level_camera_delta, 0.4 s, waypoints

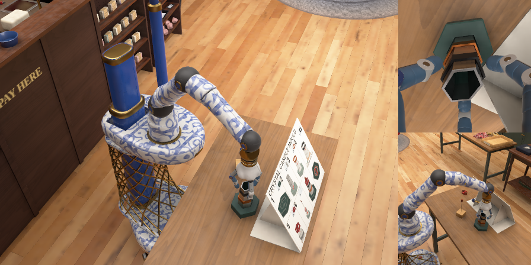R 146 1275 1052, 0 100 1, 93 0 -36, 60, tips 0 -38 146, 33 19 147, -33 19 147. Base. Camera 1387, -2 68 73, 100 3 0

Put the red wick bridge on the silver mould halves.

R501415507499499501504t500498500i502501500m498501500 B500500500
